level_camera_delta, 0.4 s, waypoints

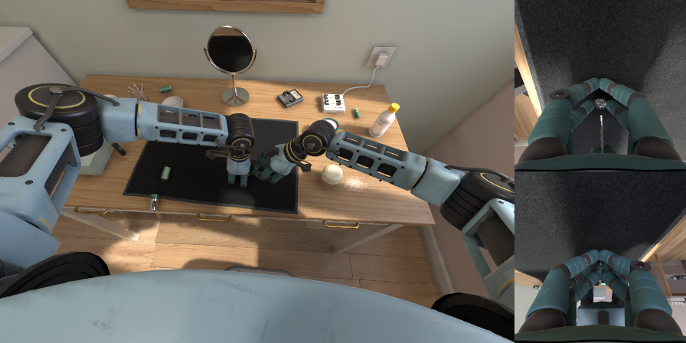R 13 561 318, -57 82 6, -10 0 -100, 0, tips 19 -7 131, 19 6 130, -19 8 131, -19 -8 131. L -59 597 322, -8 100 2, 9 -1 100, 0, tips 19 5 131, 19 -8 131, -19 -15 131, -19 17 131. Base. Head 6 60. Camera 618, 0 87 49, 100 0 0

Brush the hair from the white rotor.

R562467493t500502499i500497499m500495499r500505499 L500501500500500500536t500521500i500482500m500492500r500507500 B500500500
